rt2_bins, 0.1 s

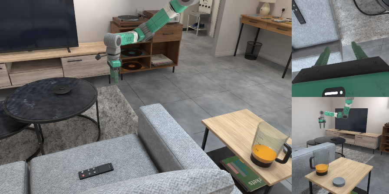R 460 18 809, 0 0 -100, 0 -100 0, 69. Base. Camera 776 1142 1363, -37 -78 -50, -91 40 4

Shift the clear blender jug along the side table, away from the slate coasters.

0 125 135 129 128 128 128 163 128 128 128
